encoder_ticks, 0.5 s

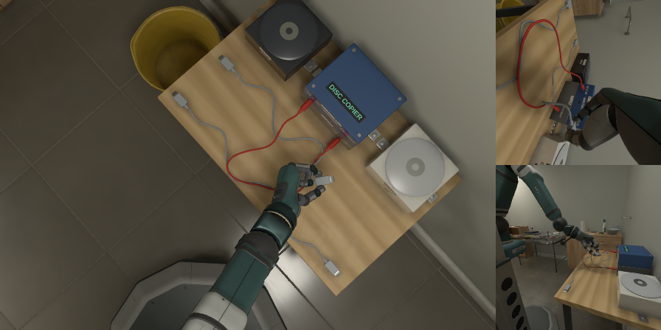R joints 92 26 126 -31 -63, 18 -564 120, -56 -53 -64, 69 -72 0, 6, tips 17 30 124, 16 58 125, 7 45 63. Torso joints 587. Base. Camera 93 -408 1373, 5 -8 -100, -84 -55 1
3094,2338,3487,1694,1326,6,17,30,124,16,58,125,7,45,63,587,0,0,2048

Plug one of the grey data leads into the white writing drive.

3094,2339,3485,1695,1326,0,17,40,121,18,49,122,7,45,63,587,-159,-20,2216
